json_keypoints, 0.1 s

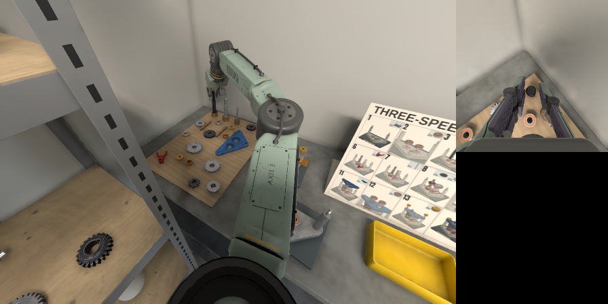R 1005 113 127, 49 21 -85, 40 -92 0, 25. Base. Head 3 44. Camera 238 4 491, 72 4 -69, 5 -100 0
{"arm": {"points": [946.1, 88.0, 228.4, 995.9, 134.2, 127.0, 1013.8, 92.7, 126.9]}, "base": [0.0, 0.0, 0.000], "head": [0.054, 0.766]}

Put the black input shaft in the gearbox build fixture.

{"arm": {"points": [946.8, 87.9, 228.9, 999.3, 125.9, 127.0, 1010.0, 100.9, 126.9]}, "base": [-0.1, -0.1, 0.000]}
